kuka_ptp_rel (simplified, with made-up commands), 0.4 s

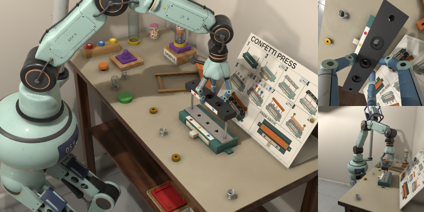R joints -19 27 79 -4 65 -29, 515 172 928, -2 -1 -100, 65 76 -2, 47, tips 0 -44 147, 22 13 144, -19 15 145. Torso joints 174. Camera 811 -1180 1895, -28 76 -59, 94 34 0

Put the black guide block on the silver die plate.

PTP_REL {A1 0.32, A2 0.05, A3 0.64, A4 0.03, A5 -0.70, A6 -0.28}
GRIP(31.6)
